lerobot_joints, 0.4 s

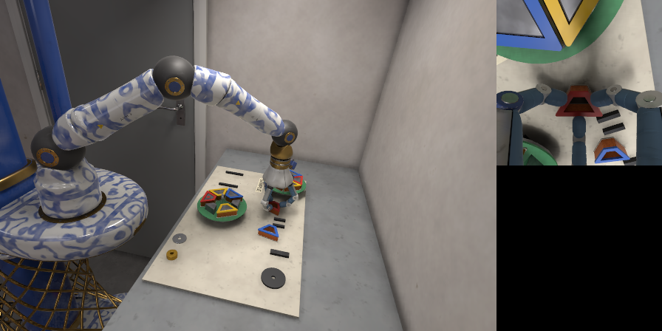R joints -15 51 14 73 -13 57 86, 585 230 24, 0 0 -100, 58 -81 0, 33, tips 0 -25 132, 21 12 132, -21 12 132. Torso joints 526. Base. Camera 624 -524 561, -15 87 -47, 97 21 8
{"j1.pos": -15.4, "j2.pos": 51.0, "j3.pos": 14.1, "j4.pos": 73.2, "j5.pos": -12.8, "j6.pos": 57.1, "j7.pos": 85.7, "grip.pos": 23, "thumb_x.pos": 0.0, "thumb_y.pos": -25.2, "thumb_z.pos": 132.4, "index_x.pos": 21.0, "index_y.pos": 11.9, "index_z.pos": 132.0, "middle_x.pos": -20.9, "middle_y.pos": 11.9, "middle_z.pos": 132.5, "t1.pos": 525.5, "forward.pos": 0.0, "left.pos": 0.0, "turn_left.pos": 0.0}

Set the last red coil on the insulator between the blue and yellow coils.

{"j1.pos": -14.2, "j2.pos": 47.2, "j3.pos": 15.7, "j4.pos": 74.1, "j5.pos": -13.1, "j6.pos": 60.2, "j7.pos": 80.1, "grip.pos": 12, "thumb_x.pos": 0.0, "thumb_y.pos": -20.8, "thumb_z.pos": 130.2, "index_x.pos": 15.8, "index_y.pos": 9.6, "index_z.pos": 129.8, "middle_x.pos": -15.3, "middle_y.pos": 8.7, "middle_z.pos": 129.2, "t1.pos": 525.6, "forward.pos": -0.1, "left.pos": -0.2, "turn_left.pos": 0.0}
